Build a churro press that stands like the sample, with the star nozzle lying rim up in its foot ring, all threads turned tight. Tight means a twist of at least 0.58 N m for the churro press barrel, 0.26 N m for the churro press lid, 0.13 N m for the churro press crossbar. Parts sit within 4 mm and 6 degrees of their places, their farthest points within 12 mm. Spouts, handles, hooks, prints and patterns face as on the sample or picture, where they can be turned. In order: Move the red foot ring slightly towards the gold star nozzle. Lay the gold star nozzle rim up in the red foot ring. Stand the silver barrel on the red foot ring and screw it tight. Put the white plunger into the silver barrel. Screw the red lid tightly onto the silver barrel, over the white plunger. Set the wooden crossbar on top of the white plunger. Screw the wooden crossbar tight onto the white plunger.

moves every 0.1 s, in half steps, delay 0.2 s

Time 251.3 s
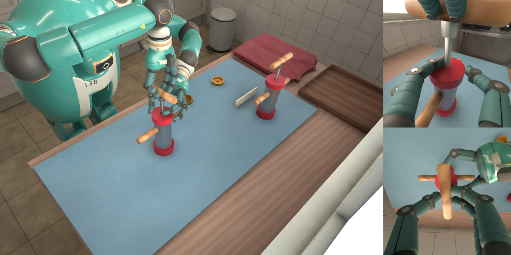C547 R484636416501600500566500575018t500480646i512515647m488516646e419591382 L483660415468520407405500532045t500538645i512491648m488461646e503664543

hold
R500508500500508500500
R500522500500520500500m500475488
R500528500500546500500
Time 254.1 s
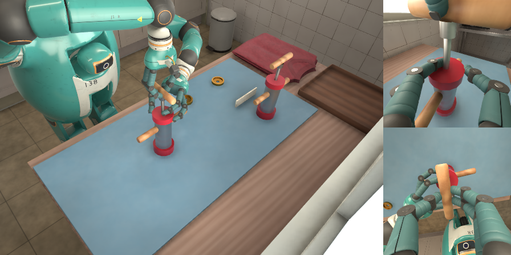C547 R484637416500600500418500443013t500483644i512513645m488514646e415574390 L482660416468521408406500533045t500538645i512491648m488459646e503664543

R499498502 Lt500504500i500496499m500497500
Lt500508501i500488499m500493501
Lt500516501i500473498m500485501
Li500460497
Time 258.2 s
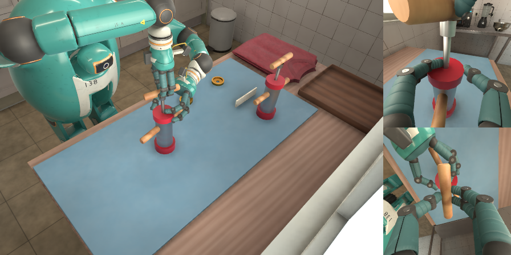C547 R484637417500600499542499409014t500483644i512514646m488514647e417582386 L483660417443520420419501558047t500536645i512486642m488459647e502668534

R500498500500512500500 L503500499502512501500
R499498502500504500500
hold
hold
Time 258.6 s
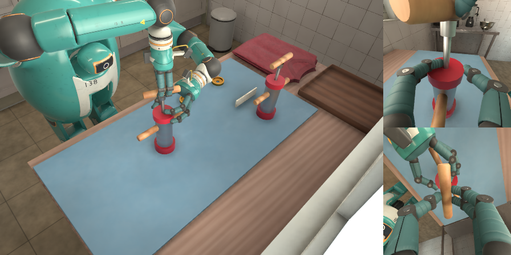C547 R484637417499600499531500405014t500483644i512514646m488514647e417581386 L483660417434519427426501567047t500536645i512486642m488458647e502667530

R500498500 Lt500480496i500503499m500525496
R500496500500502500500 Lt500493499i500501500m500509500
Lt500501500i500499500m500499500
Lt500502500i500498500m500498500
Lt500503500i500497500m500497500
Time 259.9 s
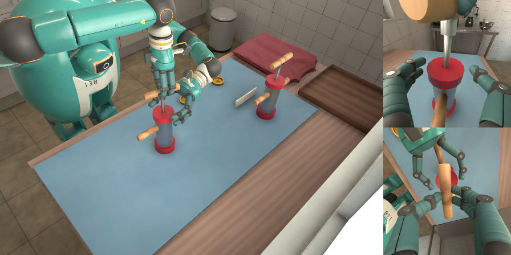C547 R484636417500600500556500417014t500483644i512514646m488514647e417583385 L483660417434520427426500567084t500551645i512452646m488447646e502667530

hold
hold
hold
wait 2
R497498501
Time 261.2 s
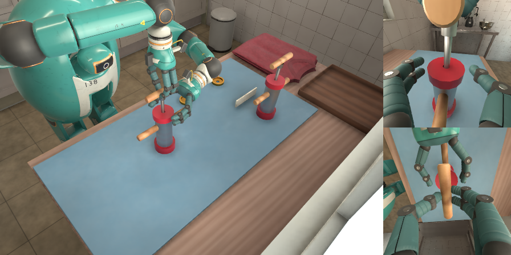C547 R484636417500600500567500426015t500482645i512514646m488514647e417584385 L483660417434520427426500567079t500549645i512453646m488452647e502667530

Rt500498500i500504500m500504500 Lt500499500i500505500m500505500
R500498500t500493500i500509500m500510500 Lt500498500i500505500m500505500
R500492500t500495500 Lt500497500i500505500m500505500
R499484502500498500500m500506499e496488505 Lt500495500i500505500m500499500
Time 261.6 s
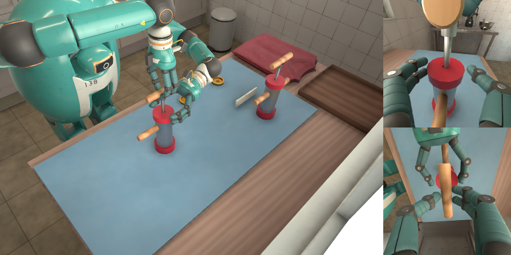C547 R484636417500600500567500426021t500479645i512517646m488518647e418584385 L483660417434520428426499567071t500546645i512459646m488457647e502666530

R499476502e495484507 Lt500495500i500505500m500499500
R498472499500498500500e497486507 Lt500495500i500505500m500499500
R500476500500486500500 Lt500495500i500505500
R500484500500466500500 Lt500500501
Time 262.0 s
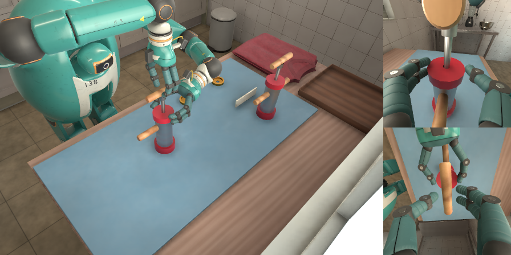C547 R484632417500600500568500427033t500475645i512524647m488525646e417581386 L483661417434520428426499567064t500541645i512462646m488457647e502667530

R500496500501434503500t500499501 Lt500501500i500505500
R500498500501406503500 Li500505500
R500500500501396503500e507516494 Li500505500
R500500500502392501500 Li500505500
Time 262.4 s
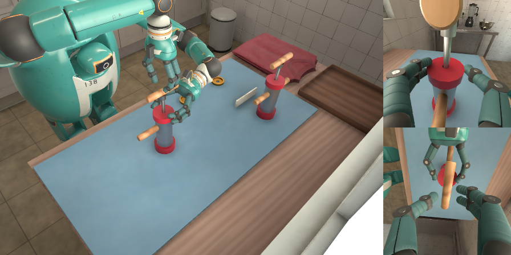C547 R484629417500600501590501456034t500474645i512525647m488525646e418584385 L483660417434520428426499567062t500540646i512465647m488456647e502666530

R499500502502392501500 Li500505500
R500498500501392503500e504510500
R500500500501392503500 Li500506500
R500500500499392502500
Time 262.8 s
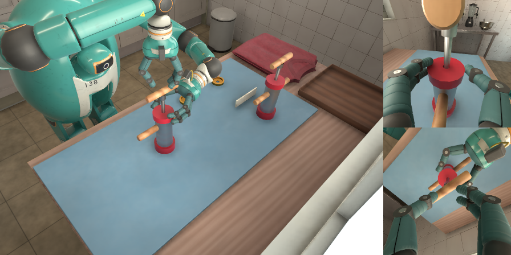C547 R484629417500600501594500535034t500474646i512525647m488525646e419587384 L483660417434520427426499567062t500541645i512467647m488456647e502667530

R500502500501392503500 Li500506500
R502500501501392503500 Li500506499
R501500503502392501500e500500500 Li500507499
R499500502502392501500e495488502 Li500507499
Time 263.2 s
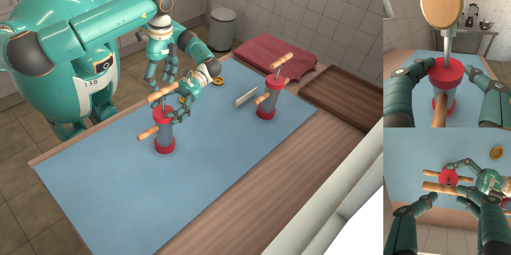C547 R484629417499600500538500592034t500474646i512525647m488525646e421591384 L483660417434520428426499567060t500541645i512471647m488456647e502667530

R498498499501392503500
R500500500501398503500 Li500506500
R502506501500422500500e501500498 Li500506500
R502508501500450500500e494486500
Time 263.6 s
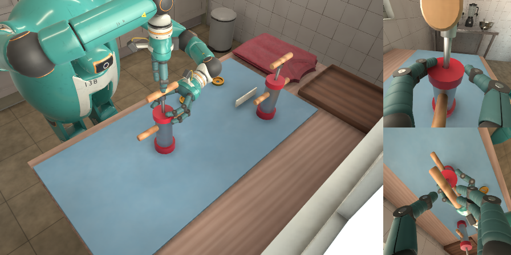C547 R484629417499600500460500591034t500474646i512525647m488525646e421591384 L483660417434520428426499567058t500541645i512476647m488456647e502666530

R498516499500476500500e495498496 Li500507499
R500524500e498508495 Li500507499
R500528500 Li500507499
R500524500 Li500506499
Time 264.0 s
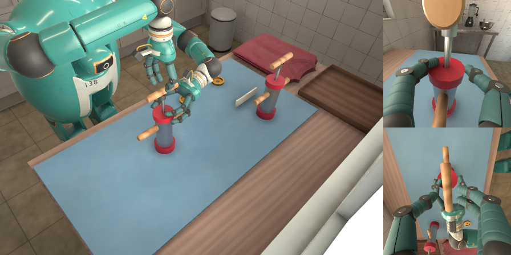C547 R484632417500600500432500574034t500474646i512525647m488525646e420591383 L483660417434520428426499567056t500541645i512479647m488456647e502666530

R500514500 Li500506500
Li500506500
Li500507499
Li500508499
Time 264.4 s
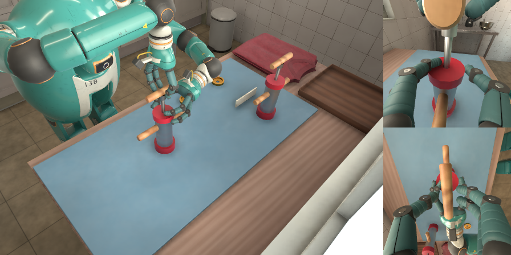C547 R484636417500600500433500574034t500474646i512525647m488525646e420592382 L483660417434520428426499567054t500541645i512483648m488456647e502666530

Li500508499
Rt500506500i500495500m500496501 Li500508499
Li500509498
Rt500506500i500495500m500495500 Lt500499500i500510498
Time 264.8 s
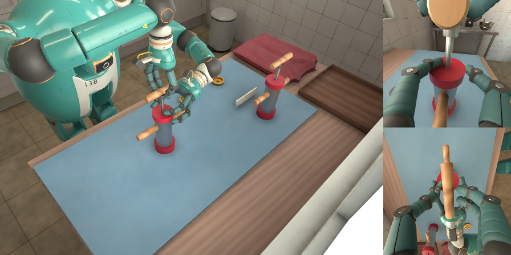C547 R484636417500600500433500574034t500474646i512524647m488525646e420592382 L483660417434520427426499567054t500542645i512485649m488456647e502666530

Rt500506500i500495500m500494500 Li500506498
Rt500506500i500498500m500494500 Lt500488499i500512495m500509500
Rt500506500i500501500m500495500 Lt500477496i500519491m500517498
Rt500503500m500497500 Lt500472493i500523488m500522497
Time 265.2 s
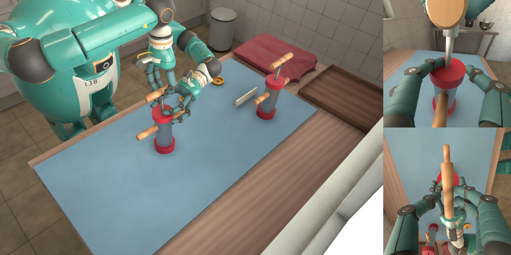C547 R484636417500600500433500574020t500482646i512519647m488519647e420592382 L483660417434520427426499567053t500542645i512487649m488457647e502666530

Rt500513494i500489496m500489496
Rt500524487i500479492m500480491 Lt500472492i500525488m500523496
Rt500532480i500474488m500473486
R500504500t500530481i500475489m500474487
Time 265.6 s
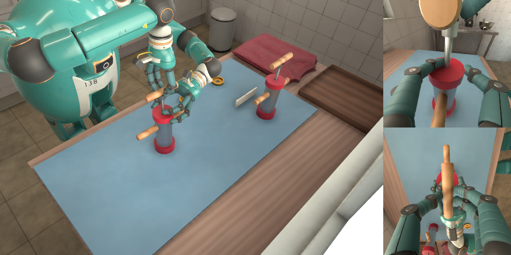C547 R484636417500600500433500574015t500485646i512518646m488517647e420592382 L483660417434520428426499567046t500537645i512490647m488459647e502666530

R500516500500506500500t500530481i500475489
R500526500500522500500t500530482m500474488
R501528498500562500500
R501526498500600500500e499498497
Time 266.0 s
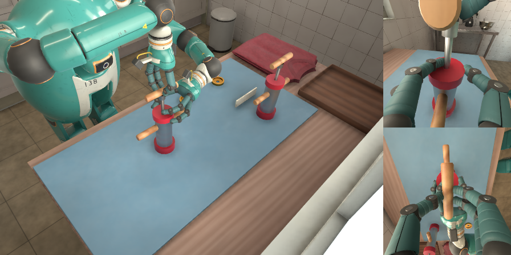C547 R484637417501600500438501578013t500486644i512516645m488516646e420593382 L483660417434520428426499567046t500537645i512490648m488459647e502666530

R501526498498616499500e496492499
R501526498497618501500e497490501
R500526500500618500500e496490500
R501526498500622500500e496490500
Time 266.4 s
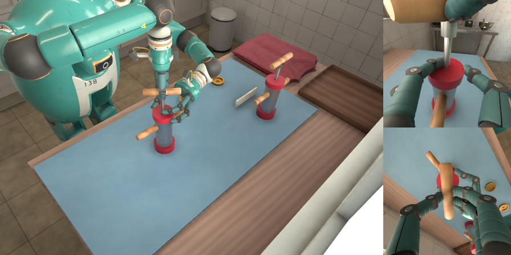C547 R484637417501600500512500599013t500486644i512516645m488516646e419589383 L483660417434520428426499568045t500536645i512491648m488458646e502666530

R501526498498622499500e497490503 Lt500474493m500525495
R501526498498620499500e497490503
R501526498500620500500e496488505
R501526496500620500500e498488506
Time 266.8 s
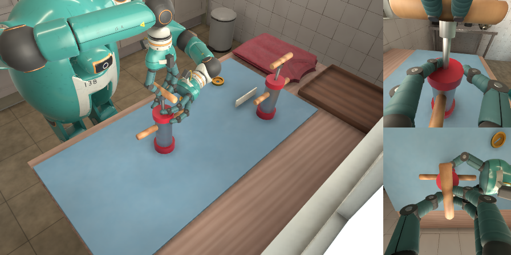C547 R484637417501600500585499553013t500486644i512516645m488517646e418585384 L483660417433520428427499568044t500535644i512491649m488457646e502666529

R501526496499622502500e497486507
R501524496499622502500e497486507 Lt500476494m500528496
R501510496498622499500e496480511
R501500496498608499500e491476512
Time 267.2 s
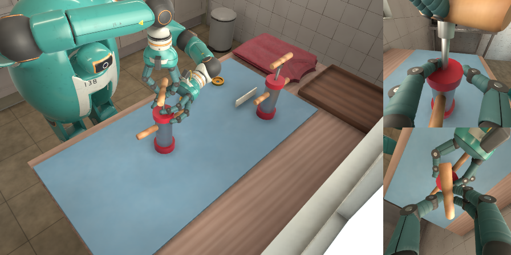C547 R484637417501600501595500468013t500486644i512516645m488517646e417581386 L482660417433521429427499568043t500534644i512492649m488456645e502666529

R500500496499566502500
R500500496499526502500
Lt500477495i500524485
hold
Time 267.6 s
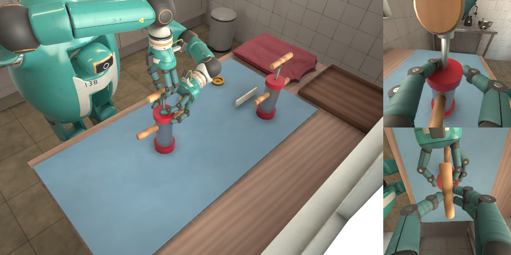C547 R484637417500600501567501426013t500486644i512516645m488517646e416578388 L482660417433521429427499568043t500534644i512492649m488456645e503666529

Rt500522489i500482494m500481493 Lt500484497i500517490m500521498
R499500497t500507497i500495498m500494498 L506502502497494501500t500495499i500505497m500506500
R501500498t500499500i500501500m500501500 L506502502497492503500t500501500i500499500m500499500
R501500498500500500500t500498500i500502500m500502500 Lt500502500i500498500m500498500
Rt500497500i500503500m500503500 L506502502497496501500t500503500i500497499m500498500
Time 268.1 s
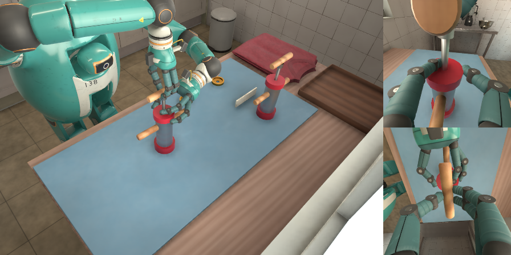C547 R484636417500600501567500426015t500485645i512517646m488518647e416577388 L483660417434521427426499567044t500535643i512491649m488455645e502666530

Rt500495500i500504500m500503500 Lt500504501i500496499m500497501
R500502500t500489500i500509500m500509499 Lt500515501i500481497m500488501
Rt500490500m500510499 Lt500519501i500461495m500483501
Rm500508499 Lt500513501i500457495m500489500
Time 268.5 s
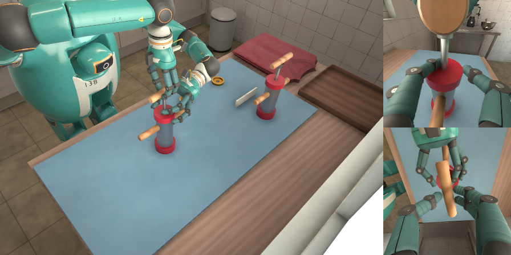C547 R484636417501600501567500426024t500481645i512521646m488523647e416577388 L483660417436520426424500566052t500539644i512488649m488451646e502667531

Rt500497501m500503500 Lt500504501i500457493m500497500
Rm500499500 Lt500498500i500472494m500504500
Rt500499500m500497500 Lt500497500i500498501m500506500
Ri500501501 Li500510504m500507500
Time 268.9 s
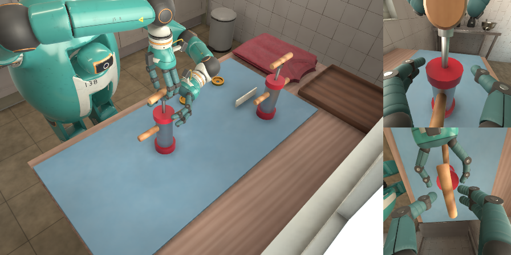C547 R484636417500600501567500426040t500472645i512527646m488531646e416577388 L483660417436520426424500565096t500553645i512442643m488439646e502667531

Li500513505m500507500
R501504498 Li500508503m500506500
hold
hold
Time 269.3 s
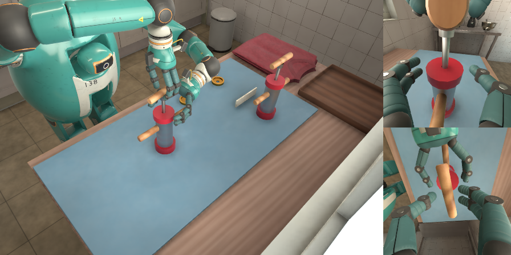C547 R484636417500600501567500426040t500471645i512528647m488528646e416577388 L483660417436520426424500565087t500551645i512447646m488447646e502667531

Li500501500
Ri500498499
Rt500504500i500494499m500496500
R500502500500502500500i500495500
Rt500504500i500496500m500496500
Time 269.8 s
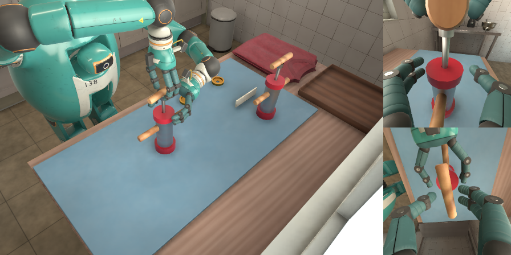C547 R484637417500600501567500426038t500472645i512526646m488528646e416577388 L483660417436520426424500565084t500551645i512450647m488450646e502667531

Rt500504500i500496500m500496500
Rt500504500i500495500m500496500
Rt500504500m500496500
Rt500504500i500496500m500496500
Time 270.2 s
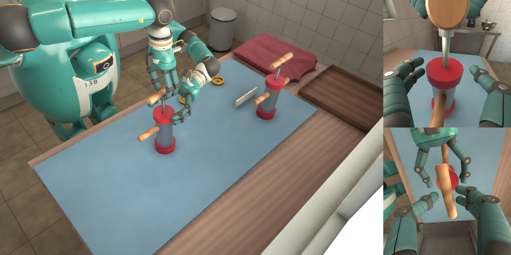C547 R484637417500600501566500425028t500477645i512521646m488523646e416577388 L483660417436520426424500565084t500551645i512450647m488450646e502667531

Rt500504500i500495500m500496500
Rt500504500m500496500
Rt500504500i500495500m500501500
R500500500t500499500i500495500
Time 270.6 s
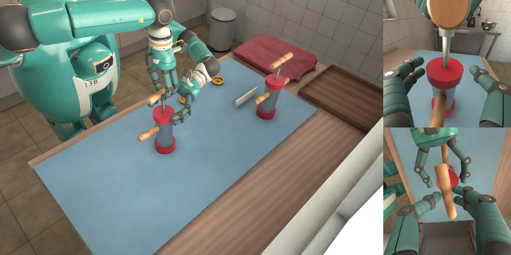C547 R484637417500600501566500425019t500482645i512516647m488519647e416577388 L483660417436520426424500565084t500551645i512450647m488450646e502667531

Rt500502499i500498499m500497499
Rt500505498i500496498m500494499
R500500500500508500500t500509497i500495497m500492498
R500500500500522500500i500494498m500494498
R502500501500522500500
Rm500494498
